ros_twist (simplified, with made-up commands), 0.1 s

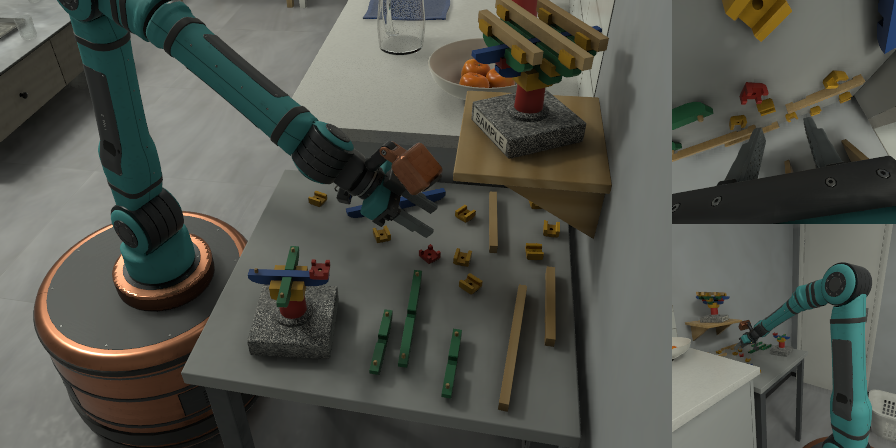R 750 -248 77, 79 2 -61, 9 98 15, 47. Base. Camera 762 -1138 805, -15 76 -64, 99 14 -7

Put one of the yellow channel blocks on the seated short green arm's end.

twist: {linear: {x: 0.113, y: 0.062, z: -0.041}, angular: {x: 0.00, y: -0.24, z: -0.07}}
gripper: {position: 0.047}
cmd_vel: {linear: {x: 0.000, y: 0.000}, angular: {z: 0.00}}
